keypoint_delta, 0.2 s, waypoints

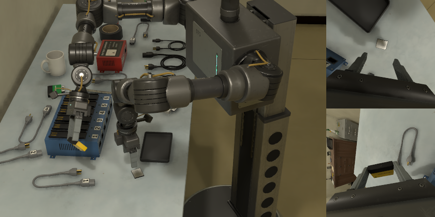R -342 1185 1399, -16 73 -66, -39 57 72, 69. L -156 1290 1409, 0 100 0, 37 0 -93, 74. Base. Camera 2182, -2 61 79, 100 3 0

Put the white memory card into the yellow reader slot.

R500500500496505507504494493 L501514500495500513505500487
